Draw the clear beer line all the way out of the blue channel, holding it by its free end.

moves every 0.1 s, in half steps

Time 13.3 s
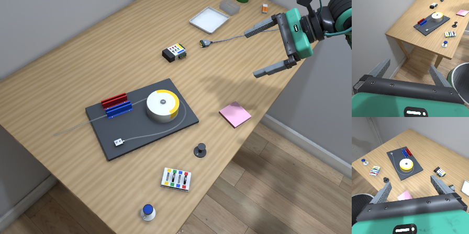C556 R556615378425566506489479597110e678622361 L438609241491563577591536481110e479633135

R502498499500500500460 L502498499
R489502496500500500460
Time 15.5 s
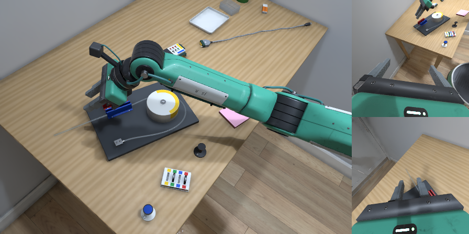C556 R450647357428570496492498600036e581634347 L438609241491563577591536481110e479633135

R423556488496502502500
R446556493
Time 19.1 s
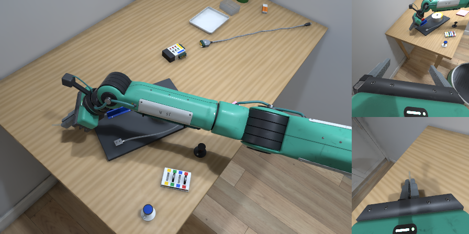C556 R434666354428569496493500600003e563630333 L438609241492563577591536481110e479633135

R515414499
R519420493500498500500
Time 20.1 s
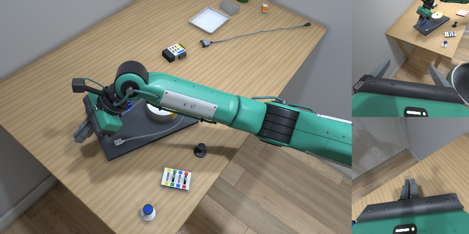C556 R450655333438572468454500589003e574635341 L438609241491563577591536481110e479633135

R521560466
R512574474500496500500
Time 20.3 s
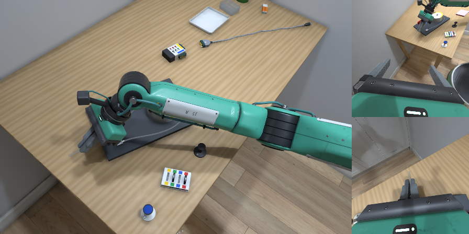C556 R452662329439572466451500587003e576639340 L438609241491563577591536481110e479633135

R506572484e503530474
R502560490e500524476
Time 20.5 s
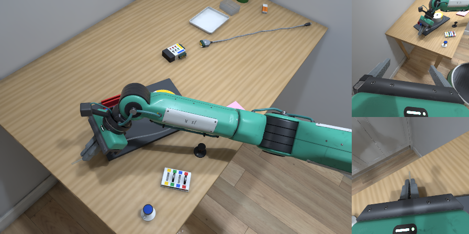C556 R452669328439572466451500587003e577642337 L438609241491563577591536481110e479633135

R502544495
R504530498
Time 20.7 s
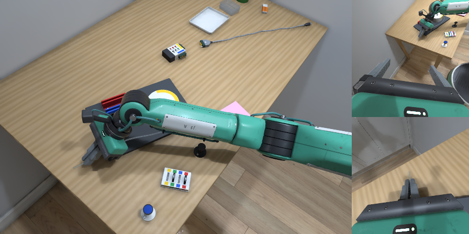C556 R452674327439572466451500587003e578644336 L438609241491563577591536481110e479633135

R503512501
R503504501
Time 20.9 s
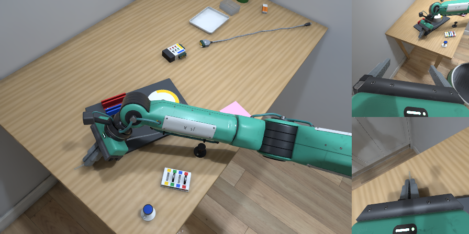C556 R452675327439572466451500587003e578645335 L438609241491563577591536481110e479633135

R502498499
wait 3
R503498501500500500533
hold
hold
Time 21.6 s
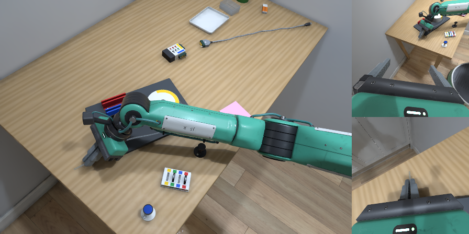C556 R452675327439572466451500587003e578644335 L438609241491563577591536481110e479633135

hold
hold
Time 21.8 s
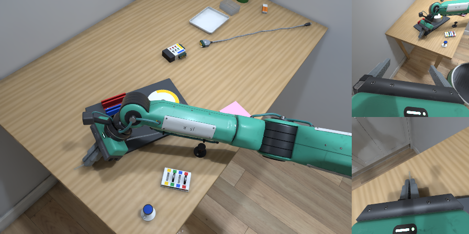C556 R452675327439572466451500587010e578644335 L438609241491563577591536481110e479633135

hold
hold
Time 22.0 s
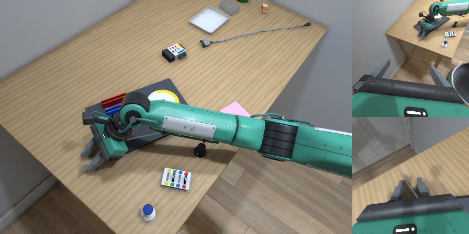C556 R452675327439572466451500587036e578644335 L438609241491563577591536481110e479633135

hold
R504488500
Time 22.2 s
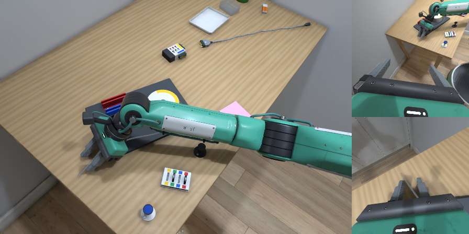C556 R452675327439572466451500587036e578644335 L438609241491563577591536481110e479633135

R507472501
R512454503500502500500
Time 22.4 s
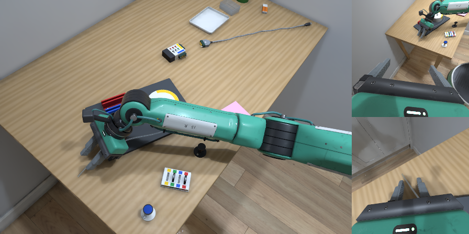C556 R453672328439572466451500587036e578644336 L438609241491563577591536481110e479633135

R521440501500506500500
R528434498500514500500
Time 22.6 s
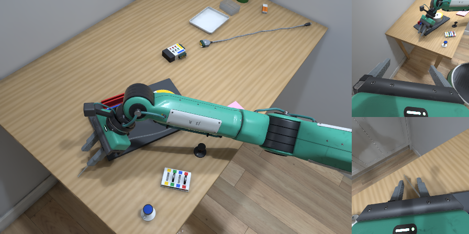C556 R455665328438572468454500589036e579643338 L438609241492563577591536481110e479633135

R532434493498524501500
R536434492498532501500e524514509
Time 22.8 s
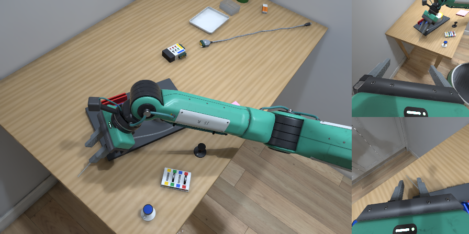C556 R459658327435572474463500593036e583644341 L438609241492563577591536481110e479633135

R538434491500534500500
R533440491500530500500
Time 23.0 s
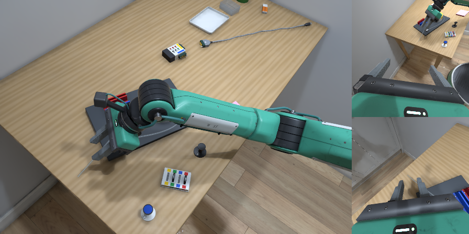C556 R462652326433572483475500597036e585645341 L438609240492563577591536481110e479633135

R527452492500522500500
R518470496500514500500
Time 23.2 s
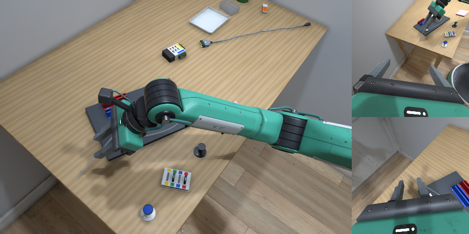C556 R465647325432572488482500598036e586645342 L438609240492563577591536481110e479633135

hold
hold
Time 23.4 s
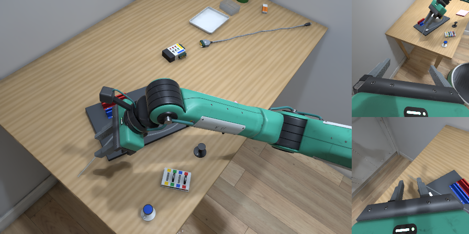C556 R465647325431572489484500599036e586645342 L438609241492563577591536481110e479633135

hold
hold
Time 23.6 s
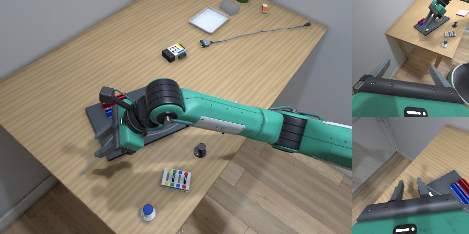C556 R465647325432572489484500599036e586645342 L438609241491563577591536481110e479633135

hold
hold
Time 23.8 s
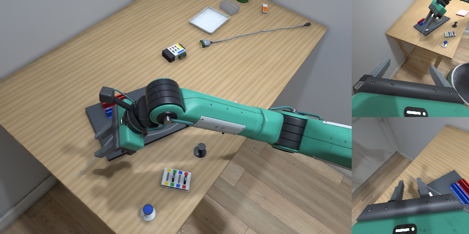C556 R465647325432572489484500599036e586645342 L438609241491563577591536481110e479633135

hold
hold
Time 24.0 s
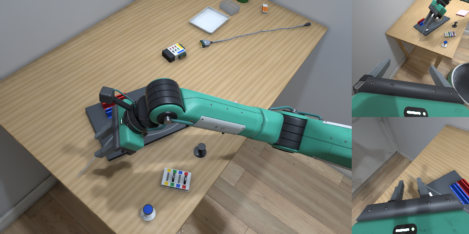C556 R465647325432572489484500599036e586645342 L438609241491563577591536481110e479633135

hold
hold
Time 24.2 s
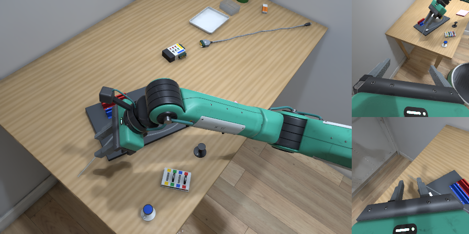C556 R465647325432572489484500599036e586645342 L438609241491563577591536481110e479633135

done
